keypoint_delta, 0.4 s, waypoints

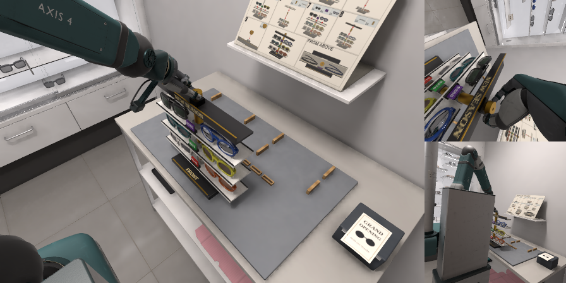R -60 371 546, 67 72 18, -37 11 92, 17, tips 15 24 124, 15 67 125, 7 43 74. Base. Camera 712, -2 71 70, 100 3 0

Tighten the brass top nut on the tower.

R551469528388562462420554434t501515497i502487497m500500495 B500500500
